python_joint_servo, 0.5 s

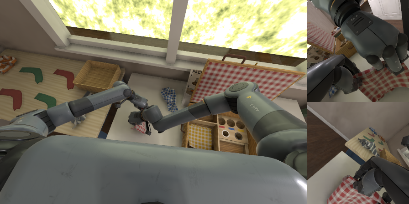R joints 58 24 -112 100 15 -27 50, 309 132 897, 0 -1 -100, 12 99 -1, 0, tips 17 40 122, 24 58 125, 6 56 124, -14 43 57. L joints 19 49 -53 104 77 -54 -60, 409 115 897, 0 0 -100, 11 99 0, 0, tips 17 -42 122, 24 -57 124, 6 -54 123, -14 -43 56. Torso joints 867. Base. Head 6 63. Camera 113 6 1602, 45 5 -89, 10 -99 0
right.servo_j([1.019, 0.416, -1.958, 1.742, 0.256, -0.468, 0.866])
right.gripper.move(0.000)
right.move_thumb(0.017, 0.040, 0.122)
right.move_index(0.024, 0.058, 0.125)
right.move_middle(0.006, 0.056, 0.124)
right.move_ring(-0.014, 0.043, 0.057)
left.servo_j([0.335, 0.848, -0.924, 1.813, 1.346, -0.942, -1.042])
left.gripper.move(0.000)
left.move_thumb(0.017, -0.042, 0.122)
left.move_index(0.024, -0.057, 0.124)
left.move_middle(0.006, -0.054, 0.123)
left.move_ring(-0.014, -0.043, 0.056)
torso.move(0.867)
base.move(0.000, 0.000, 0.000)
head.move(0.101, 1.098)

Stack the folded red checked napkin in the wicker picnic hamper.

right.servo_j([1.154, 0.469, -1.980, 1.873, 0.347, -0.454, 0.828])
right.move_thumb(0.021, 0.069, 0.107)
right.move_index(0.024, 0.040, 0.117)
right.move_middle(0.006, 0.041, 0.116)
right.move_ring(-0.013, 0.043, 0.057)
left.servo_j([0.313, 0.928, -0.870, 1.951, 1.320, -0.950, -0.898])
left.move_thumb(0.021, -0.071, 0.107)
left.move_index(0.023, -0.040, 0.117)
left.move_middle(0.006, -0.042, 0.116)
